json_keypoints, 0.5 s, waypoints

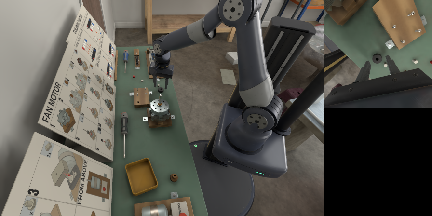R -75 -440 38, 0 0 -100, 16 -99 0, 46. Base. Camera 592 -210 652, -63 -20 -75, -36 93 5
{"arm": {"points": [-75.0, -440.2, 157.8, -79.7, -407.2, 37.8, -69.3, -472.6, 37.7]}, "base": [0.0, 0.0, 0.000]}

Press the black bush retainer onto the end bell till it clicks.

{"arm": {"points": [-74.8, -438.1, 138.9, -79.5, -405.1, 19.0, -69.1, -470.4, 18.8]}, "base": [0.5, 0.4, 0.000]}
